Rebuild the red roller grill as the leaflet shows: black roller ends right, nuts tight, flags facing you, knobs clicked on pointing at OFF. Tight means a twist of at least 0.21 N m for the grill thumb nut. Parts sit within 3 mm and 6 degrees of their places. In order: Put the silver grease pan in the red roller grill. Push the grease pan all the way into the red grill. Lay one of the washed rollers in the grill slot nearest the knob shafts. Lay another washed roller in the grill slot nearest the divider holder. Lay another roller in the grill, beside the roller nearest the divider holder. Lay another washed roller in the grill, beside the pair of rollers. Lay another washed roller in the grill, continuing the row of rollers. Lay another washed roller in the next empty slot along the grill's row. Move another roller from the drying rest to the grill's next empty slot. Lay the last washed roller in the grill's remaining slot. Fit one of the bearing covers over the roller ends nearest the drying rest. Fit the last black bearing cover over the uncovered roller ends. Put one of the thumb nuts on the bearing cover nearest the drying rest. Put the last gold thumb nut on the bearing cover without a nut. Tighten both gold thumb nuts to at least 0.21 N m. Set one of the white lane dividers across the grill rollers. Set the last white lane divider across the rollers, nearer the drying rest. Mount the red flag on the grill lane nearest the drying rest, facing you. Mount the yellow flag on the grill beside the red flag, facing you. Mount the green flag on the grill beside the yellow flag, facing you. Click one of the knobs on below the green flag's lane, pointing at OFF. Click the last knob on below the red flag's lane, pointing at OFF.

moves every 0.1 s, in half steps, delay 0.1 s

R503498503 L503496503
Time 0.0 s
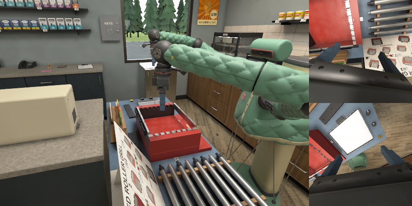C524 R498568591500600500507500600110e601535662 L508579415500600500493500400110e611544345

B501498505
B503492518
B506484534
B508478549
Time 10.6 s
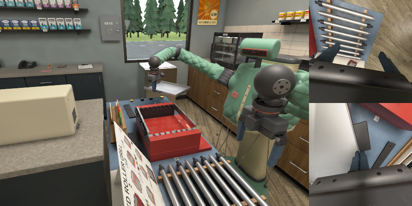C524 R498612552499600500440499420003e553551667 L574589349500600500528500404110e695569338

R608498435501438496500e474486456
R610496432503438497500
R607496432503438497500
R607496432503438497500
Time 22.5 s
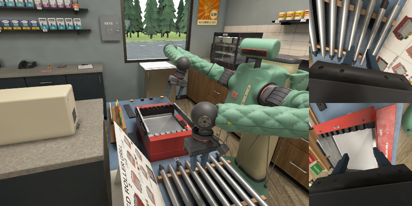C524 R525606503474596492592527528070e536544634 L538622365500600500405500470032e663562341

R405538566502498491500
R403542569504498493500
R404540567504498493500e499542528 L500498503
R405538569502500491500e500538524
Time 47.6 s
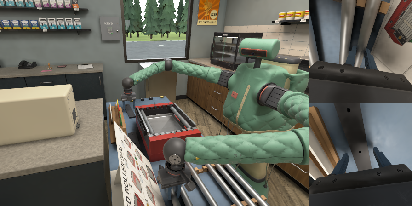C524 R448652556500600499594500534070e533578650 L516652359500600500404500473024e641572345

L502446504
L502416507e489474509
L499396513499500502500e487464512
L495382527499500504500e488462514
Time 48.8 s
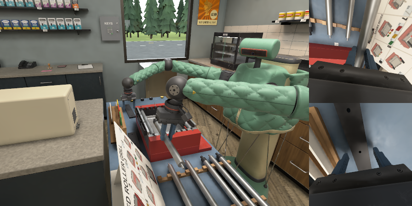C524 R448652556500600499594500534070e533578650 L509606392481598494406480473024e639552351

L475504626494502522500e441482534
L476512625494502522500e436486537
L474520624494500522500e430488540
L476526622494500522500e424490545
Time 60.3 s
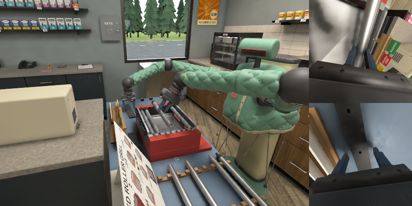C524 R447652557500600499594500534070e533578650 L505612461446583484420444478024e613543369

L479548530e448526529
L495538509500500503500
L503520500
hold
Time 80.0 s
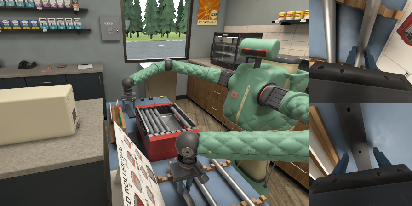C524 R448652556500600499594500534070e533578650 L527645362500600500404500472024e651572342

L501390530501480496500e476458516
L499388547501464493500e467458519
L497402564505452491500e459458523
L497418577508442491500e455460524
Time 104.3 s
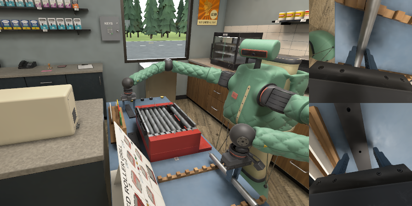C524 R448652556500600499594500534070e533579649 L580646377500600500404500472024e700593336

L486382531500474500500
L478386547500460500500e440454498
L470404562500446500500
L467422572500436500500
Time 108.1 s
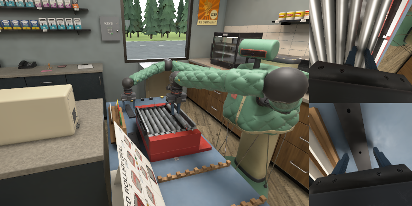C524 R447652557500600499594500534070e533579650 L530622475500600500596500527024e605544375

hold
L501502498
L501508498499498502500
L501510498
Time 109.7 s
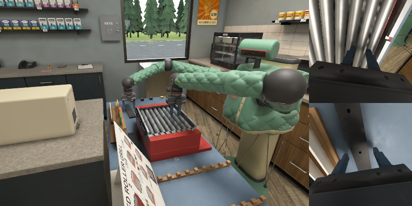C524 R447652557500600499594500534070e533579650 L530624474500600499596500528030e605545375

hold
hold
hold
hold
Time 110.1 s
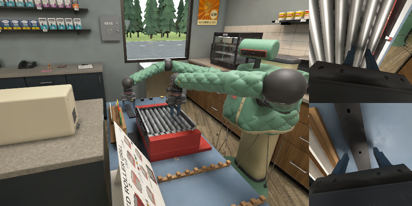C524 R448652557500600499594500534070e533579650 L530624474500600499596500528029e605545375

L501476498e498494506
L501456498e503486505
L497452495502500501500e503492503
L486462483503502500540e500502497
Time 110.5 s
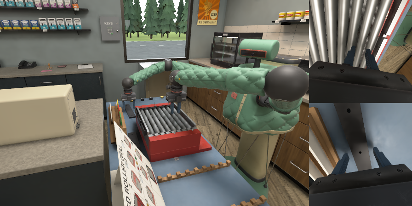C524 R447652557500600499594500534070e533579650 L530619474500600499596500527029e606542376

L465476464506504500540e497516492
L444488446507506501540e495530488
L426492427507508501522e492540485
L415490415509508502500e486544488
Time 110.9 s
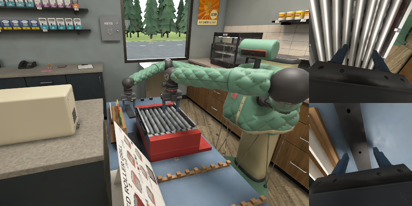C524 R447652557500600499594500534070e533579650 L520614465500600504597499524072e608544373

L409488413509510502500e482542493
L406488410509510502500e476540500
L409488413510508501500e469538508
L410488411511508502500e463538512
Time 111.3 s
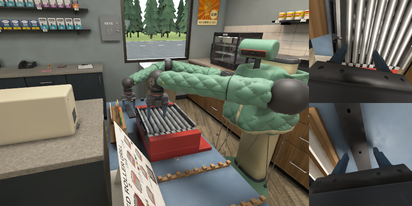C524 R447652557500600499594500534070e534579650 L502613449500600510598498518072e606551371

L409488413510510504500e456538520
L412488415509510502500e448538529
L418490421507508501500e442536537
L433492434507506501500e446530538
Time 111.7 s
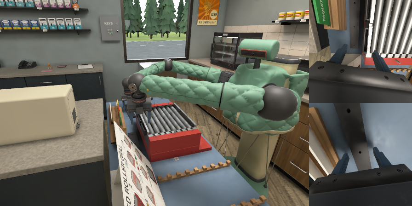C524 R448652557500600499594500534070e534579650 L479610427501598519599497510072e600558373

L453500456504504501500
L474512478502504501500
L490532496
L500554506
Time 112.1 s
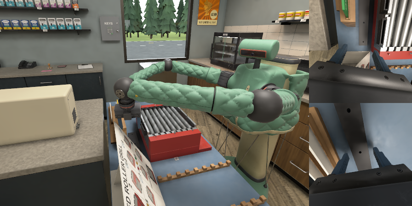C524 R448652557500600499594500534070e534579650 L470612419502597522600497506072e594562378

L502564510
L502560510e481532510
L502554510
L503538508
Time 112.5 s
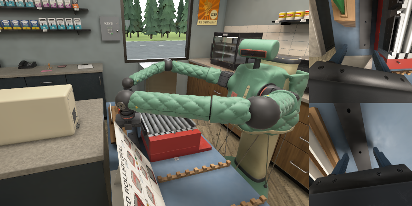C524 R447652557500600499594500534070e534579650 L469626421502598522600497506072e592567377

L505522504
hold
hold
hold
L502514501
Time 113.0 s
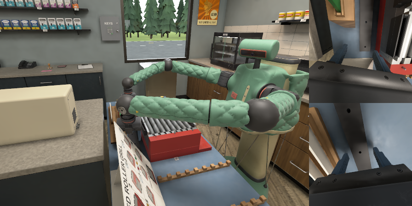C524 R448652557500600499594500534070e534579650 L470631422502598522600497506072e592570376

L502532504
L503542505
L503538505
L505538507e481526513
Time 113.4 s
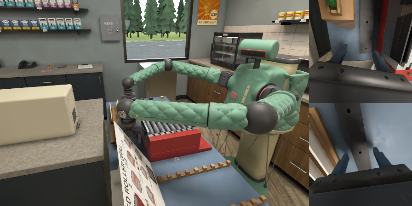C524 R447652557500600499594500534070e534579650 L469637423502598522600497506072e591573376

L503534505500498500528e483522514
L503530505e483522514
L503526505
L503524503
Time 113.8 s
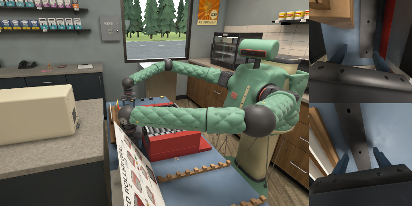C524 R448652557500600499594500534070e534579650 L470645424502598522600497507078e591576376

L503526503502502501505
L505522504
L506518502500500500500
L504508501
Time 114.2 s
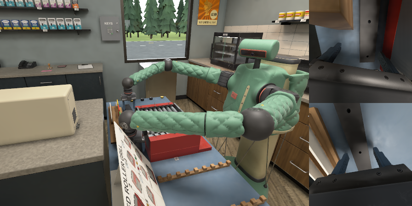C524 R447652557500600499594500534070e534579650 L470651425501597522600497506104e590579376

hold
hold
hold
L503498500
L504504501
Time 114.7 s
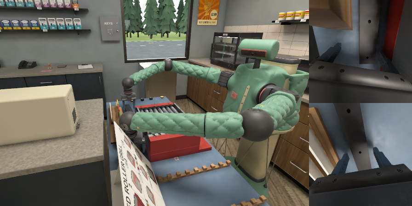C524 R448652557500600499594500534070e534579650 L470653426502598522600497506104e590580376

L504506501
L504508501
L503508500
L503508500
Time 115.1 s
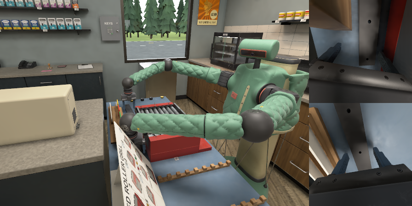C524 R447652557500600499594500534070e534579650 L470654426502598522600497506104e590580376

L502504501
hold
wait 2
L504498498500500500480
hold
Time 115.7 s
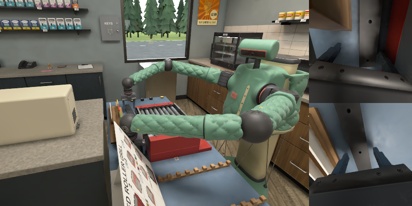C524 R448652557500600499594500534070e534579650 L470656426502598522600497506104e590581376

hold
hold
hold
hold
L503496500499500502482
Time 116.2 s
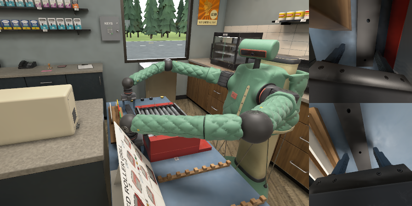C524 R447652557500600499594500534070e534579650 L470656426502598522600497506084e590581376

hold
hold
hold
L501498498500500500488
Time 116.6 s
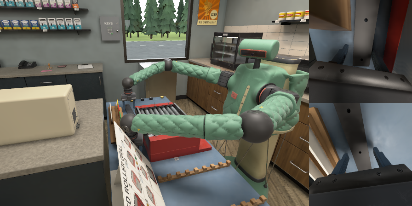C524 R448652557500600499594500534070e534579650 L470656426501598521600497506066e590581376

hold
hold
hold
L504498498502500501460
L504498498502500501460
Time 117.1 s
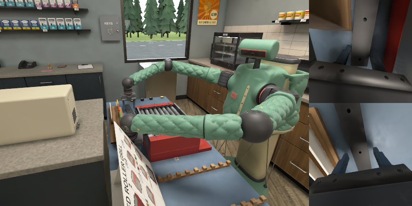C524 R447652557500600499594500534070e534579650 L470656426501598521600497506054e590581376

L501498498500500500490
L500498500500500500490
L503498500500500500490
hold
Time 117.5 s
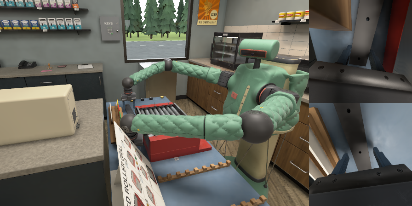C524 R447652557500600499594500534070e534579650 L470656426501598522600498506049e590581376

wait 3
L503488497
L501478496
L500472494e483496517
L500472494
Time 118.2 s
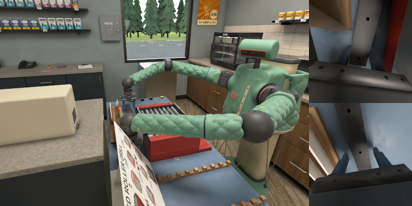C524 R447652557500600499594500534070e534579650 L470654426501598522600497506049e590581376

L502466494
L502462494
L502460494
L502460494
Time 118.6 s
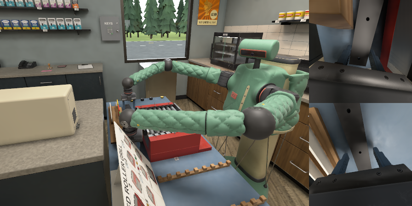C524 R448652557500600499594500534070e534579650 L470648425501598521600498506049e591577376

L504464495
L504470495
L503482497
hold
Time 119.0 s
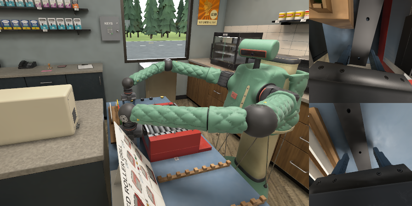C524 R447652557500600499594500534070e534579650 L470642424501598522600498506049e592575375

hold
hold
L507480498503496500500e487498512
L513464498503490500500e495492506
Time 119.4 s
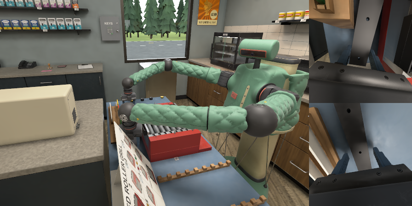C524 R447652557500600499594500534070e534579650 L470641424501598522600497507049e592575376

L514456499502486501500e500488503
L513454501500484500500e499490504
L511454499501486498500e493492508
L508456499503490500500
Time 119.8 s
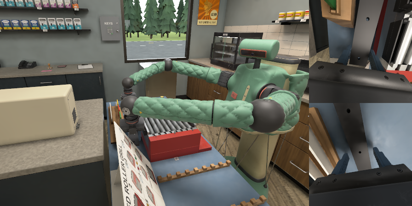C524 R448652557500600499594500534070e534579650 L472631424499598522598497517049e595569374

L506450500
L504438501
L504434501500500500500
L504436501e484482521
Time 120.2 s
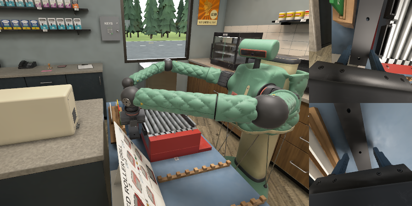C524 R447652557500600499594500534070e534579650 L473621424498597522598497520049e596565374

L506450500500504500500
L511468496500510500500
L517484493502518501500
L524494491502524501500
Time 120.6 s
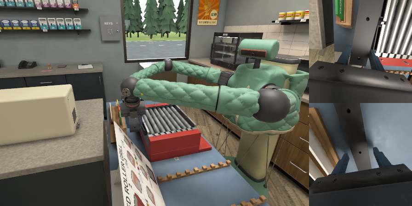C524 R447652557500600499594500534070e534579650 L474612424499598522599497515049e597560375

L529498491502534501500
L536498492500542500500e496514499
L543498490501548498500e497514497
L546496487503552500500e501516493
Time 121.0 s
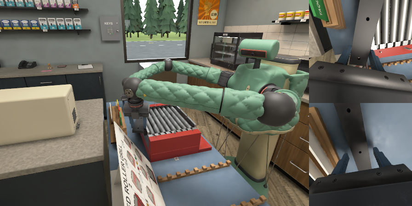C524 R447652557500600499594500534070e534579650 L481612422505598521599498487049e600562372

L547498485502556501500e501516493
L550498485500556500500
L549498487501556498500
L547498485501556498500
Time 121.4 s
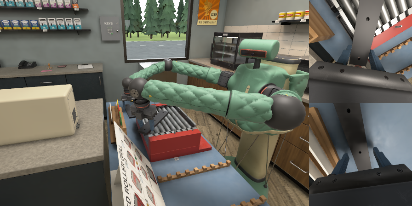C524 R448652557500600499594500534070e534579650 L491612419513598517585498447049e604563368

L547500485500556500500e504512493
L547500485500554500500e507508492
L543498487501550498500e501510496
L539498486501546498500
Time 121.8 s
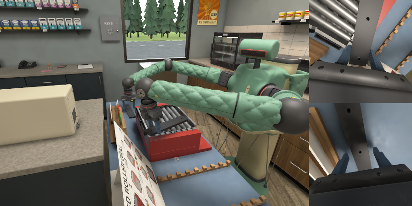C524 R448652557500600499594500534070e534579650 L501613416519598510555498416049e609564364

L530498489501538498500
L525498493501530498500
L521498494500522500500
L514496496500514500500
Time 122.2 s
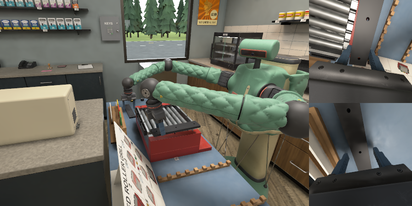C524 R448652557500600499594500534070e534579650 L506613414521598506532499405049e612566361

L508496499
hold
L503496500500500497500
hold
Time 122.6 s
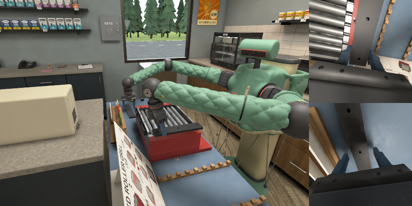C524 R448652557500600499594500534070e534579650 L508613413521598504526498403049e613566360

hold
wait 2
L502496501
L503496503500500500500
hold
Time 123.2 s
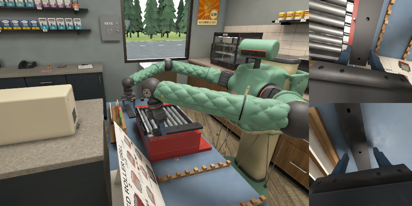C524 R448652556500600499594500534070e534579650 L508613413522598504526498403049e613566361

L503496500
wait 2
L498500514
L495502530e469502521
L493506536e467502522
